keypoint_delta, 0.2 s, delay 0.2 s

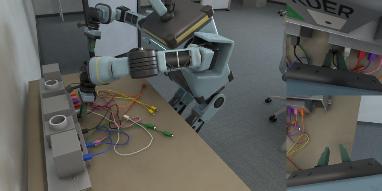R -326 488 1311, -21 95 -21, -68 1 73, 32. L -290 631 853, -27 96 -12, -40 0 91, 16. Base. Camera 680, 0 53 85, 100 0 0

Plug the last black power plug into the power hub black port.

R498501499500499501500499501 L487501494501500492494500507 B500500500
